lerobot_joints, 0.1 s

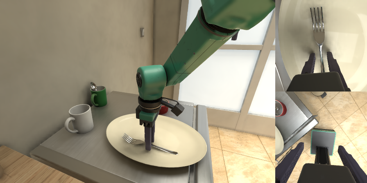R joints 131 7 -91 85 131 -98 80, 386 63 330, 0 0 -100, 0 -100 0, 80. L joints 15 122 -54 121 104 -45 51, 273 485 25, 0 -1 -100, 71 -71 0, 27. Torso joints 765. Camera -35 650 375, 84 -34 -42, -39 -92 -3
{"right_j1.pos": 131.5, "right_j2.pos": 7.1, "right_j3.pos": -90.8, "right_j4.pos": 84.6, "right_j5.pos": 130.8, "right_j6.pos": -97.6, "right_j7.pos": 80.2, "right_grip.pos": 100, "left_j1.pos": 15.4, "left_j2.pos": 122.1, "left_j3.pos": -54.3, "left_j4.pos": 121.5, "left_j5.pos": 104.2, "left_j6.pos": -45.4, "left_j7.pos": 50.7, "left_grip.pos": 33, "t1.pos": 765.4}

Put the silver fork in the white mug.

{"right_j1.pos": 131.5, "right_j2.pos": 7.1, "right_j3.pos": -90.7, "right_j4.pos": 84.7, "right_j5.pos": 130.8, "right_j6.pos": -97.6, "right_j7.pos": 80.2, "right_grip.pos": 100, "left_j1.pos": 14.9, "left_j2.pos": 121.6, "left_j3.pos": -54.7, "left_j4.pos": 121.3, "left_j5.pos": 103.4, "left_j6.pos": -44.7, "left_j7.pos": 51.1, "left_grip.pos": 33, "t1.pos": 765.4}
